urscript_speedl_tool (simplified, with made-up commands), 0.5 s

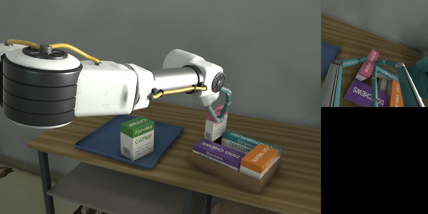R 203 359 850, 50 63 60, 78 -2 -62, 18, tips 0 -33 199, 6 3 198, -7 3 199. Base. Camera 510, 1 38 93, 100 -4 0

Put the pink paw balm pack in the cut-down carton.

speedl(in_tool([-0.056, -0.002, 0.045, 0.00, 0.00, 0.00]), a=5)
rq_move(251)
set_thumb([0.000, 0.000, 0.000])
set_index([0.000, 0.000, 0.000])
set_middle([0.000, 0.000, 0.000])
set_base([0.000, 0.000, 0.000])
